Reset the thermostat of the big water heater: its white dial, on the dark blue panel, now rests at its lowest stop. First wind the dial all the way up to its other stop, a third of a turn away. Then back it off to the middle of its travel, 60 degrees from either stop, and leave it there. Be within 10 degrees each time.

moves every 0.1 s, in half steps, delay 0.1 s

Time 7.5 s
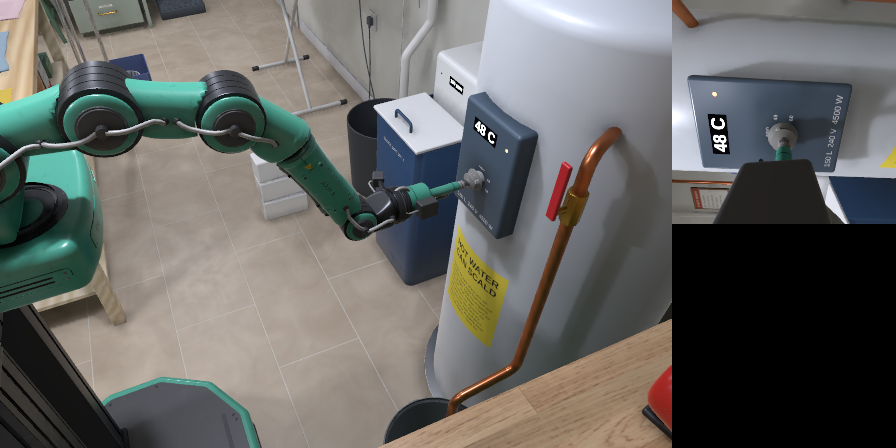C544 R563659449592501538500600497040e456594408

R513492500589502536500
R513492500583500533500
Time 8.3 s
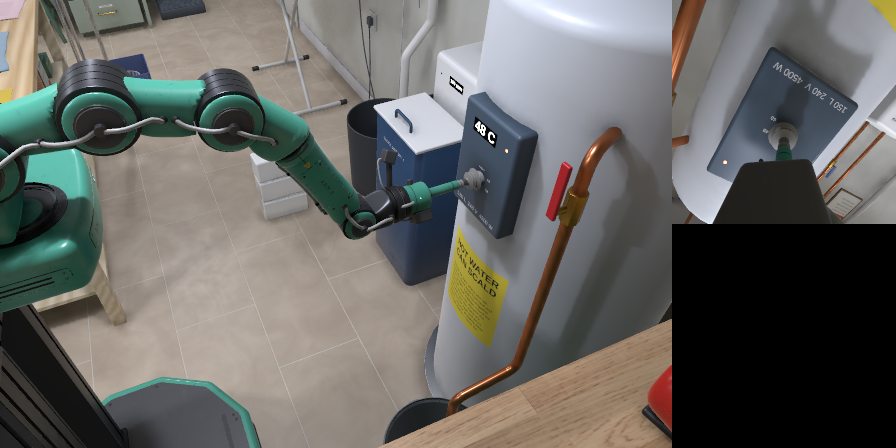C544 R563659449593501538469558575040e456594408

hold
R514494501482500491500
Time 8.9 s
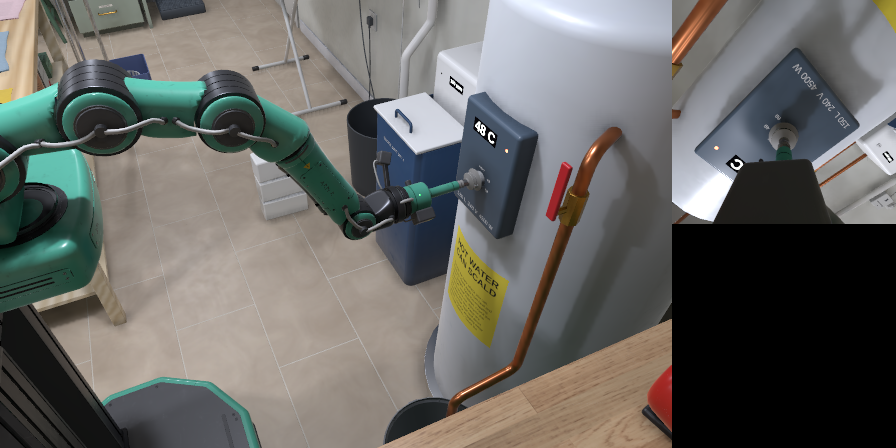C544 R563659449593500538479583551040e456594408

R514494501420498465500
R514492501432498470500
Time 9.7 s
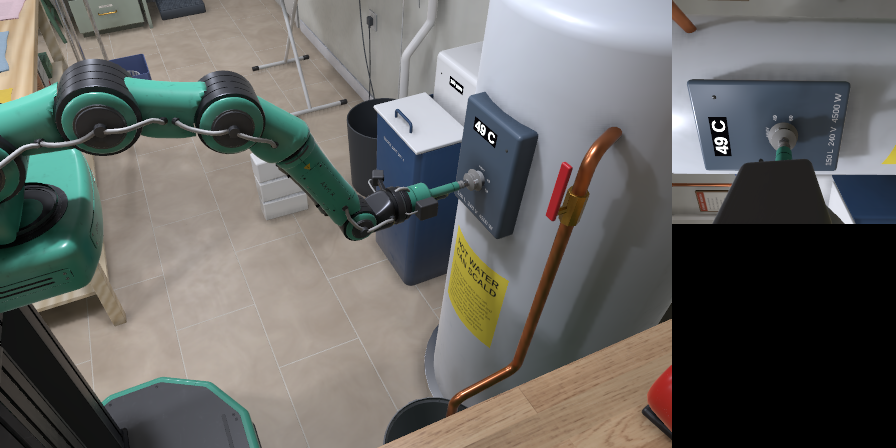C544 R563659448592501538503600491040e456594408

R447498473
R423500462
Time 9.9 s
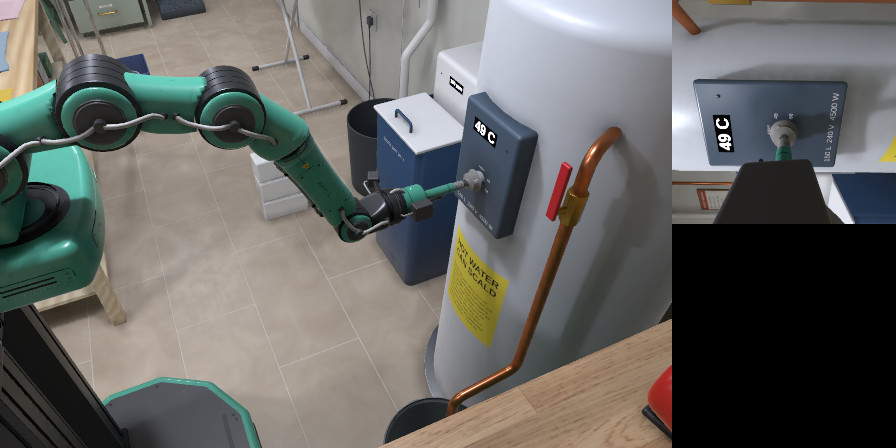C544 R559659447592500538503600491040e456592408

R405498456
R401496457
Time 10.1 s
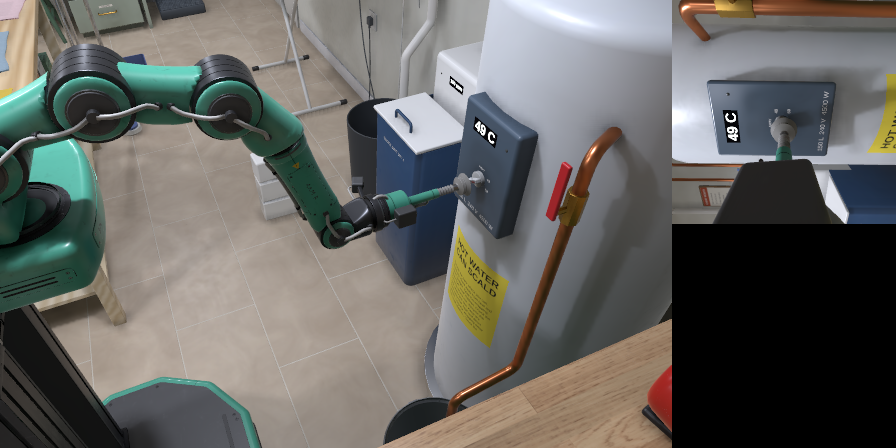C544 R550659443592501538503600491040e455588407

R405496459
R417498462
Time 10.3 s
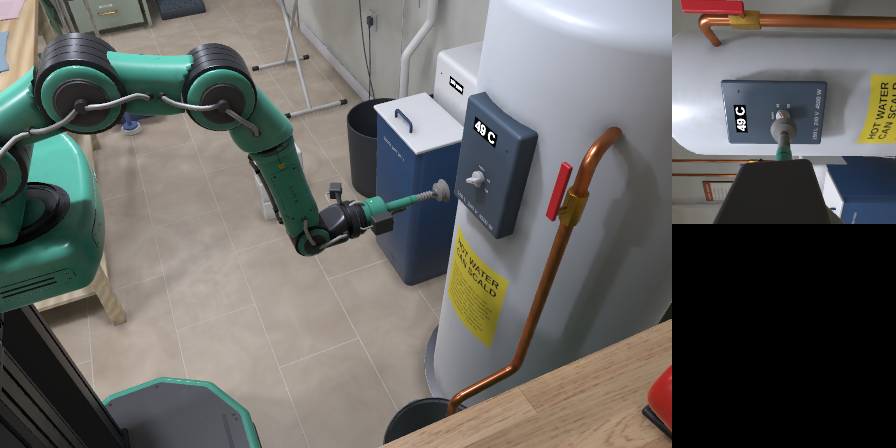C544 R539659439592501538503600491040e454584406

R440498471
R461498480
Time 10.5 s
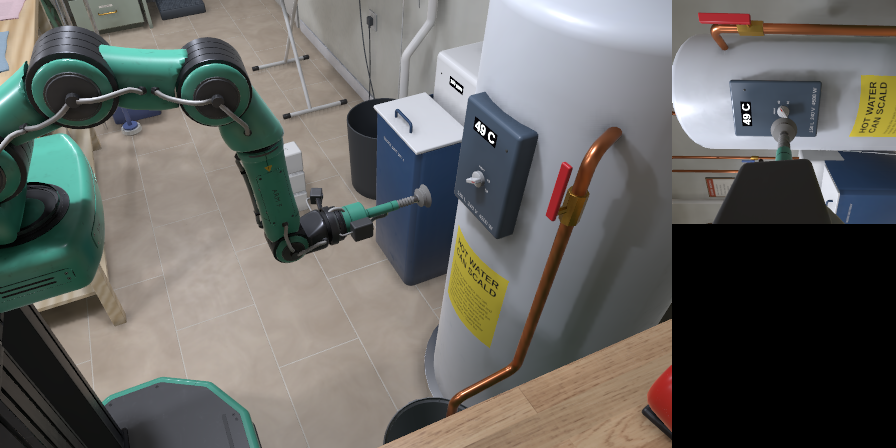C544 R531659435592501538503600491040e453581405

R478498489
hold
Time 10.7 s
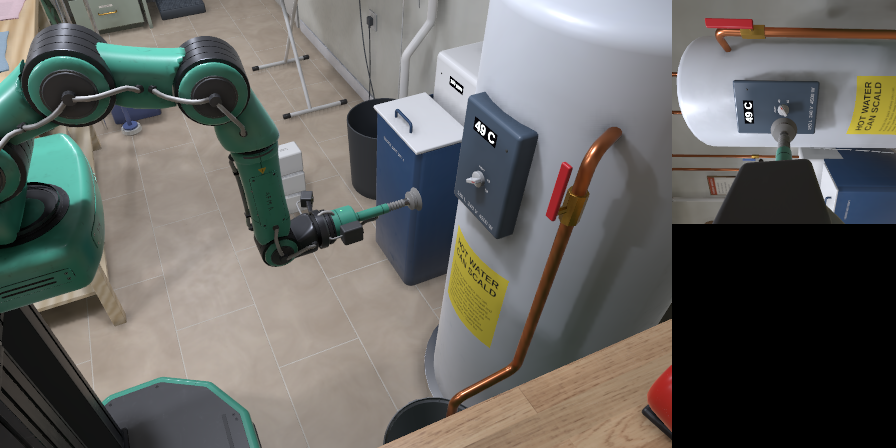C544 R528659434592501538503600491040e453580405

hold
hold
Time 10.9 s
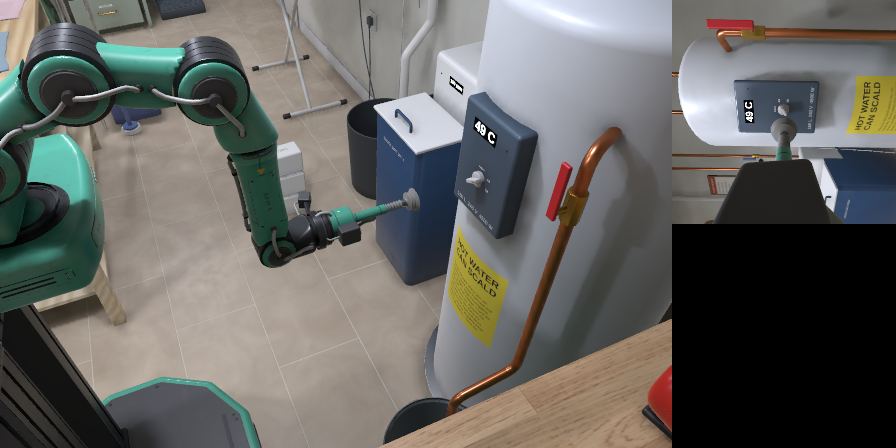C544 R528659434592500538503600491040e453580404

Re512502505
hold
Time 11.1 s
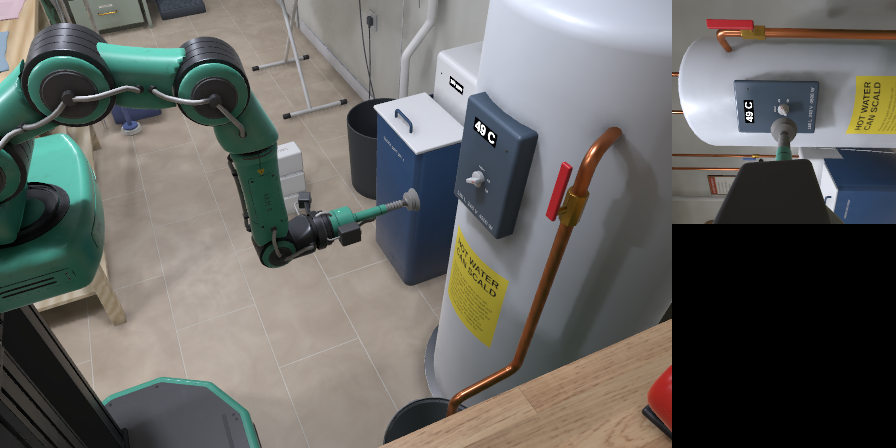C544 R528659434592500538503600491040e453581404

hold
hold
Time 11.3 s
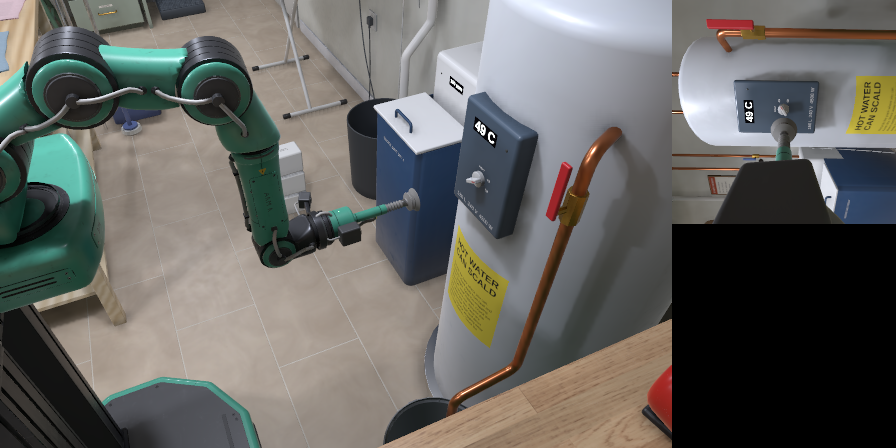C544 R528659434592500538503600491040e454581405

hold
hold
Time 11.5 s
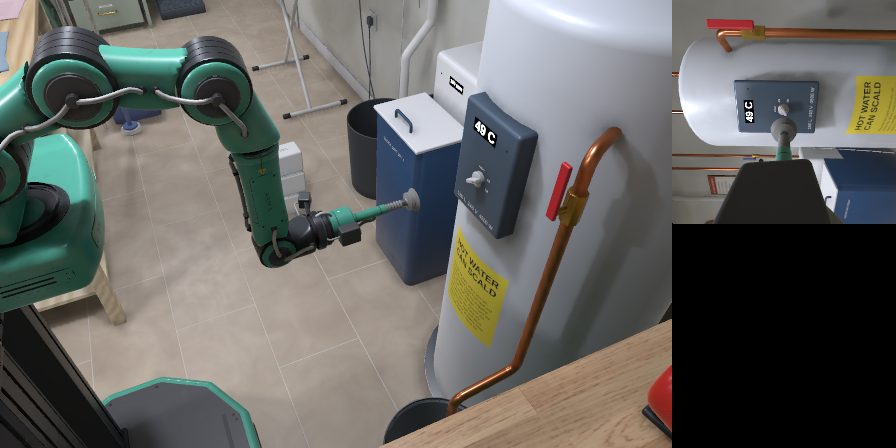C544 R528659434592500538503600491040e454581405

hold
hold
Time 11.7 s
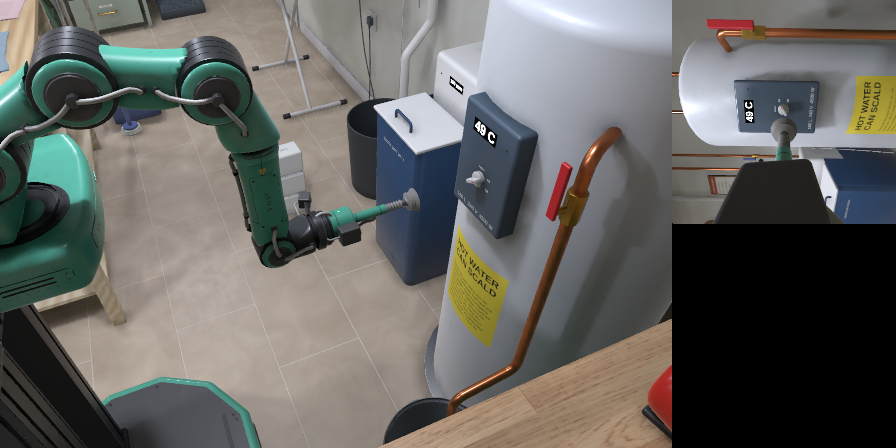C544 R528659434592500538504600491040e454581405

hold
hold
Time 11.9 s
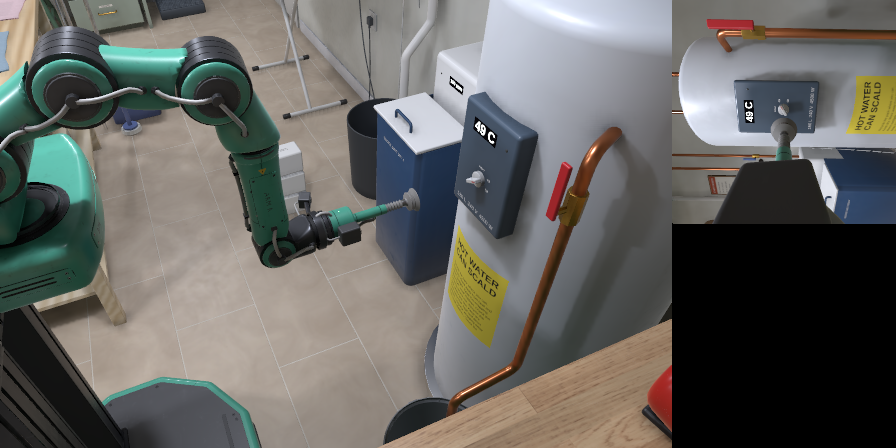C544 R528659434592500538504600491040e454581405

done
